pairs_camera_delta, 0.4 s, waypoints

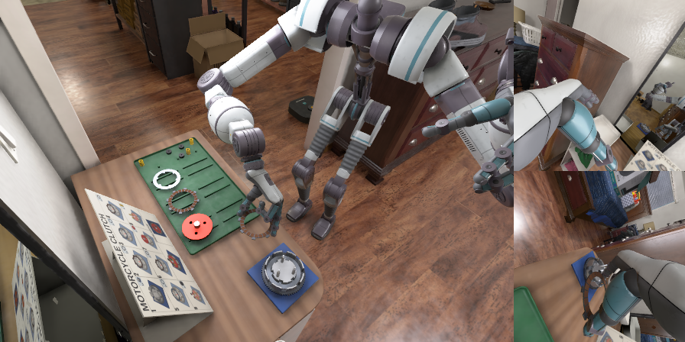R 3 159 914, -35 89 28, 83 43 -35, 73, tips 21 -5 154, 22 120 155, 9 55 82. L 363 -34 524, -84 48 24, -18 -66 73, 119, tips 21 13 152, 30 -130 154, 6 -130 154. Base. Camera 899, 5 -68 -73

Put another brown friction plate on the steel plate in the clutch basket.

R: position x=+70 y=+76 z=-65 rotation rx=-0.1 ry=-4.0 rz=-4.6 grip=-15 thumb thumb_x=+0 thumb_y=+5 thumb_z=+1 index index_x=-1 index_y=-4 index_z=+1 middle middle_x=+0 middle_y=+0 middle_z=+1 | L: position x=+0 y=+0 z=+0 rotation rx=+0.0 ry=+0.0 rz=+0.1
